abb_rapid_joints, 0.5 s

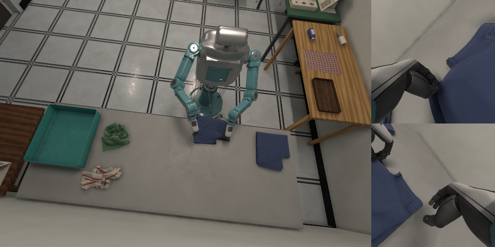R joints 71 22 -42 73 43 -76 11, 675 -170 922, 0 -1 -100, 94 33 0, 30, tips 15 24 124, 21 69 126, 4 69 125. L joints 63 10 -46 71 19 -77 39, 661 94 847, 0 0 -100, -100 0 0, 0, tips 16 -43 123, 21 -56 125, 5 -53 124. Torso joints 254. Base. Camera 1156 -268 2195, -39 2 -92, -9 99 6
T_ROB_R: MoveAbsJ [70.7,22.0,-41.9,72.9,43.0,-75.5,11.3], vmax, fine, tool0;
T_ROB_R: g_MoveTo 30.3;
T_ROB_R: Set_thumb [15.0,24.0,124.4];
T_ROB_R: Set_index [21.1,69.5,125.5];
T_ROB_R: Set_middle [4.0,69.1,125.3];
T_ROB_L: MoveAbsJ [63.1,9.7,-46.0,71.3,19.2,-76.8,39.3], vmax, fine, tool0;
T_ROB_L: g_MoveTo 0.0;
T_ROB_L: Set_thumb [16.3,-42.5,122.6];
T_ROB_L: Set_index [20.9,-55.9,124.9];
T_ROB_L: Set_middle [4.6,-53.0,123.6];
Set_torso [253.9];
Set_base [0.0,0.0,0.0];

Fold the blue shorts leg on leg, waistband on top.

T_ROB_R: g_MoveTo 30.1;
T_ROB_R: Set_thumb [14.8,24.0,124.3];
T_ROB_R: Set_index [21.1,68.9,125.5];
T_ROB_R: Set_middle [4.1,69.2,125.2];
T_ROB_L: MoveAbsJ [62.9,12.7,-44.3,71.8,21.1,-75.8,36.7], vmax, fine, tool0;
T_ROB_L: Set_thumb [17.3,-55.9,117.2];
T_ROB_L: Set_index [20.2,-44.5,120.5];
T_ROB_L: Set_middle [3.9,-51.2,122.6];
Set_base [-0.1,0.0,0.0];
